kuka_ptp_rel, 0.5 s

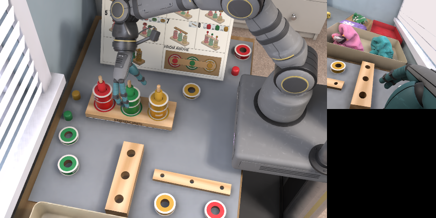R joints 4 33 -5 89 46 77 -84, 466 77 952, -39 17 -90, 40 92 0, 78, tips 13 -6 105, 20 85 106, 6 84 105. Torso joints 526. Base. Camera 296 720 1848, 8 -56 -83, -99 -16 2

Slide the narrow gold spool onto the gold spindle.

PTP_REL {A1 -11.57, A2 -3.29, A3 5.43, A4 14.29, A5 4.38, A6 -17.33, A7 -5.81}
